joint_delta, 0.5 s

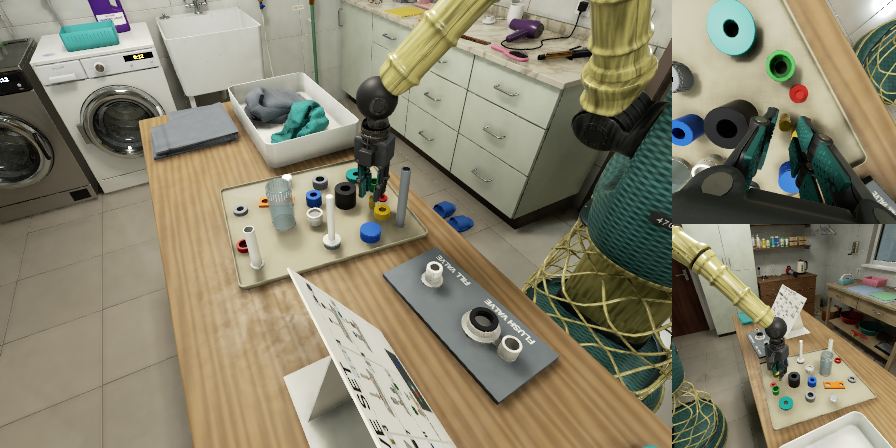R joints 155 6 -29 114 11 -41 -60, 600 -494 66, 1 0 -100, -38 92 0, 26. Torso joints 457. Camera 1102 39 612, -43 -60 -67, -79 61 -3

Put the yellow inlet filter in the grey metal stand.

R488508504506500519500500
